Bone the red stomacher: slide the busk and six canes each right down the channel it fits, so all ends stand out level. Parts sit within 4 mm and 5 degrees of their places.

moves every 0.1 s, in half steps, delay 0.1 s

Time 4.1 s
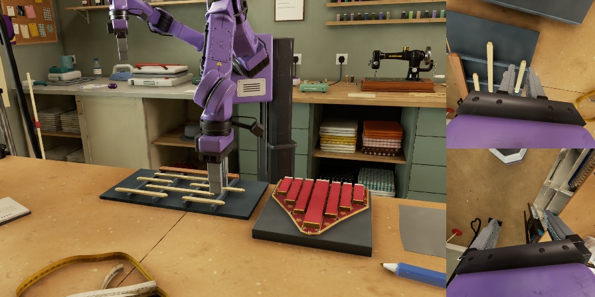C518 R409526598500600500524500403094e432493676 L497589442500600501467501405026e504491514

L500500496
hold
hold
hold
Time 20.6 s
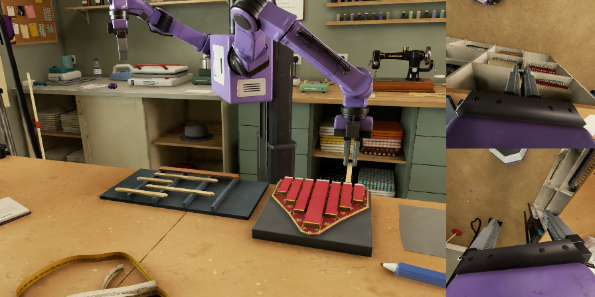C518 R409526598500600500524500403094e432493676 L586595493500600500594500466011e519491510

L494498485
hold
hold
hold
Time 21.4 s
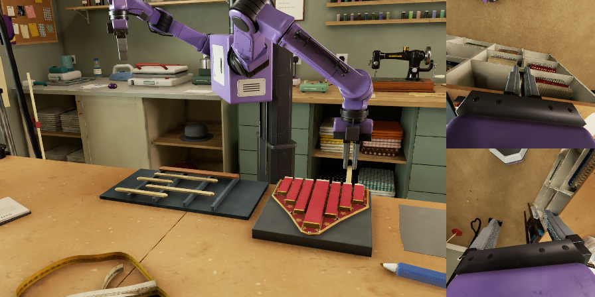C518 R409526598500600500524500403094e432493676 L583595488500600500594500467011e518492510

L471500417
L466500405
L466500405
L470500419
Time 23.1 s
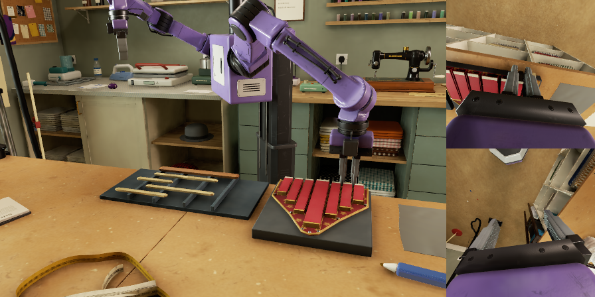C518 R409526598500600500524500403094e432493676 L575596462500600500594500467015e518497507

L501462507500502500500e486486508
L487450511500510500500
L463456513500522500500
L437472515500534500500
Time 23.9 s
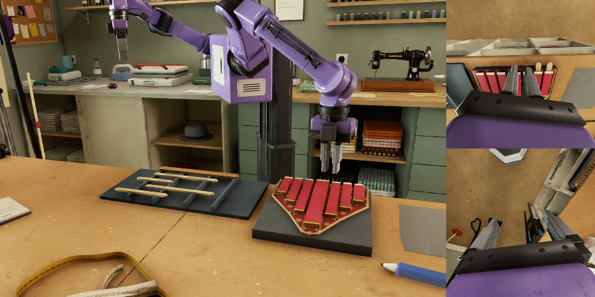C518 R409526598500600500524500403094e432493676 L561587466500600499582499442026e507488515

L418502511502546501500e456484526
L418502511502546501500
L418502511500544500500
L418502511500544500500
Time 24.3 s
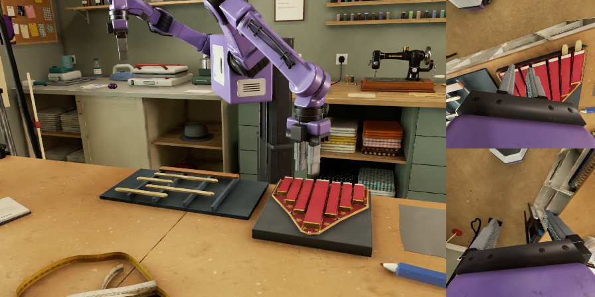C518 R409526598500600500524500403094e432493676 L546588467500600500562500422026e499485520

L418502511500544500500
L418502511502546501500
L418502511502546501500e468490528
L418502511500546500500e467492530
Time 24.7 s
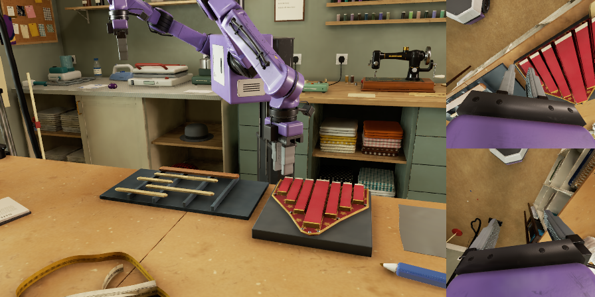C518 R409526598500600500524500403094e432493676 L532588469500600500539500408026e494482525

L420504512500544500500e470492529
L420504512500544500500e474492529
L418502511499544502500e475492527
L418502511499546502500
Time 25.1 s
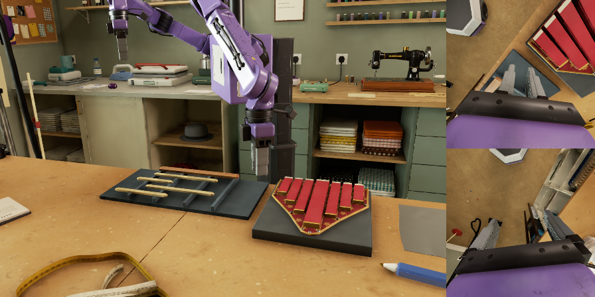C518 R409526598500600500524500403094e432493676 L518589471501600500513500401026e489480530

L418502511502546501500
L418502511502546501500
L420502512500544500500
L428502510500538500500
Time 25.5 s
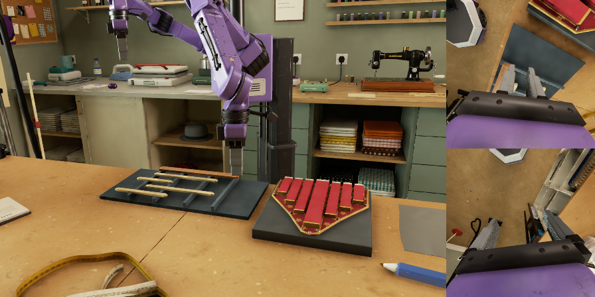C518 R409526598500600500524500403094e432493676 L503590473500600500485500401026e485479534

L443502507500530500500
L463500504500520500500e488502509
L482500504e492502507
L495500502499504502500e496502503
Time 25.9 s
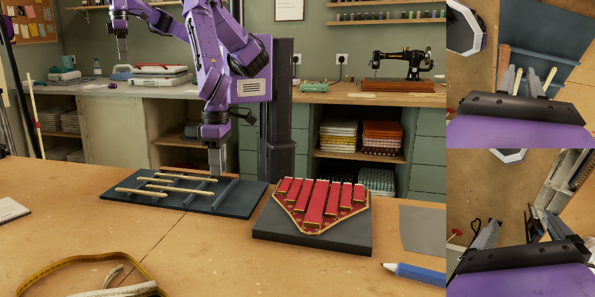C518 R409526598500600500524500403094e432493676 L494590474501600500468500405026e483480537

hold
hold
hold
L500514500
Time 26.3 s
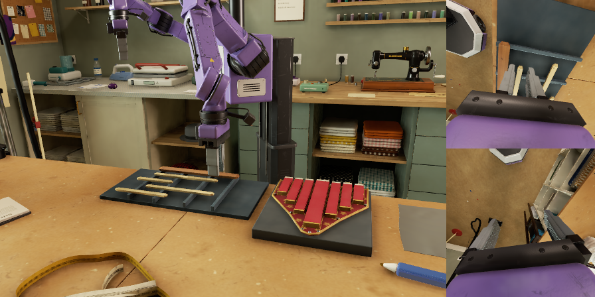C518 R409526598500600500524500403094e432493676 L494590474500600500467499406026e483480537

L500528500
L500536500
L500534500
L502524501
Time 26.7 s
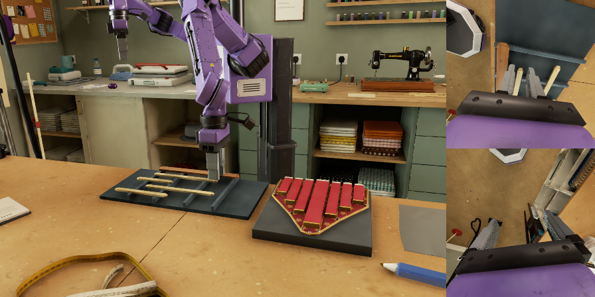C518 R409526598500600500524500403094e432493676 L493594474500600500467500406026e483482534

hold
hold
L499500502500500500474
hold
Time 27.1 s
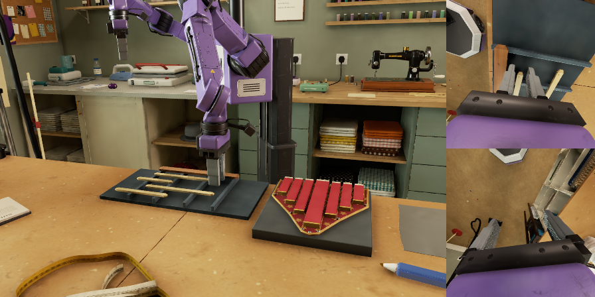C518 R409526598500600500524500403094e432493676 L494597474500600499467499406026e483482533

hold
hold
L500496500
L500484500
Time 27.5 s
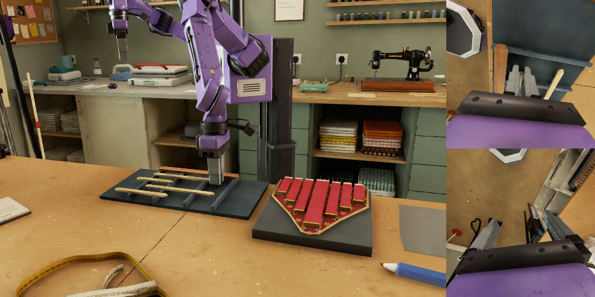C518 R409526598500600500524500403094e432493676 L493597474500600500467500406011e483482533

L500470500
L500464500
L502464501
L501476503
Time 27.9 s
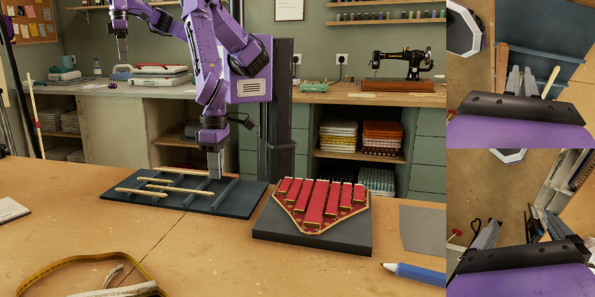C518 R409526598500600500524500403094e432493676 L493591474500600499467499406011e483480536

hold
hold
hold
L518500505502492501500e499500502
L538500514500482500500
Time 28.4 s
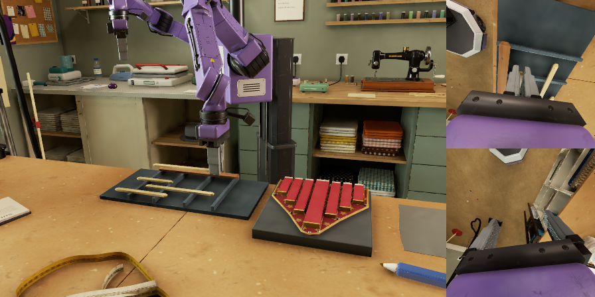C518 R409526598500600500524500403094e432493676 L494590474500600500467500405011e483479537

L564498525500468500500
L581498532500460500500
L593498534500456500500
L595500535501454498500e522488494
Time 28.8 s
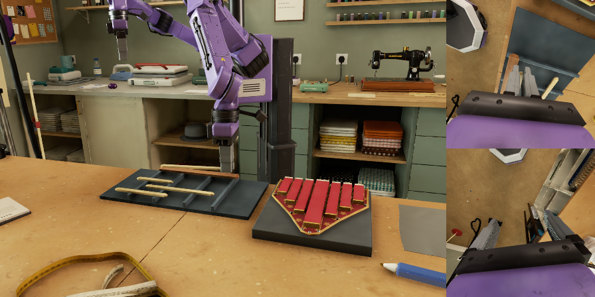C518 R409526598500600500524500403094e432493676 L505590478500600500486500401011e487477537

L595500535501452498500e519492490
L595500535501452498500e520494488
L594500537500452500500e527494485
L596500538500452500500e528496483
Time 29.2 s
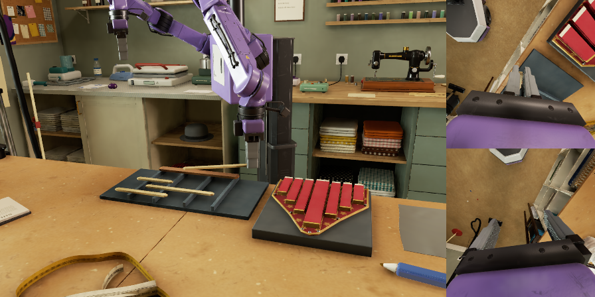C518 R409526598500600500524500403094e432493676 L521590484500600500514500401011e491475535

L596500538500454500500e529498482
L597500536501454498500
L595500535501454498500
L594500537501452498500
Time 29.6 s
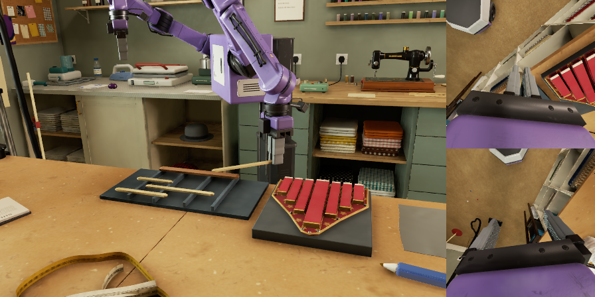C518 R409526598500600500524500403094e432493676 L538590491500600500542500409011e497475531

L594500537500452500500
L594500537500452500500e537510470
L596500538500454500500
L597500536501454498500
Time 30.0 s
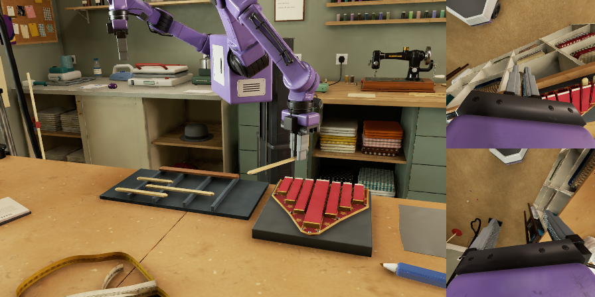C518 R409526598500600500524500403094e432493676 L554590497499600500566500425011e504476526

L595500535501454498500
L595500535501452498500
L594500537501452498500e546526464
L591504535500454500500e536540456
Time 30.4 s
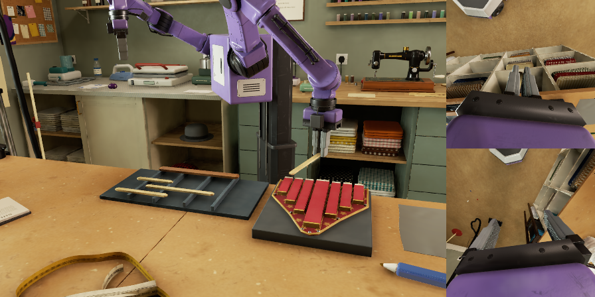C518 R409526598500600500524500403094e432493676 L571590503499600500584501446011e513479521

L571518521498464499500e532546456
L547534506499474497500e525548459
L522532489501486498500e512538470
L505520480e499528481
